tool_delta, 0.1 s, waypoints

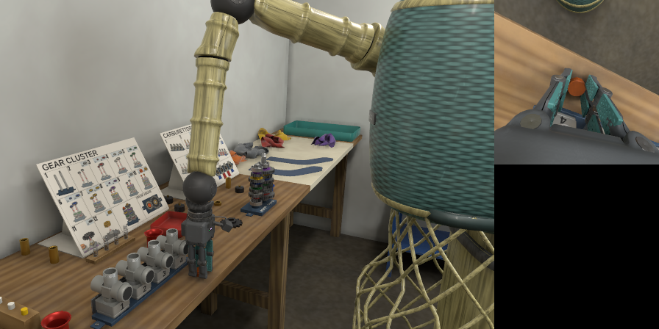R -115 579 979, 0 100 0, -28 0 -96, 27. Base. Camera 601, 1 28 96, 100 -2 0

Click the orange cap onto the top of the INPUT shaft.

R500499441500499499473 B500500500
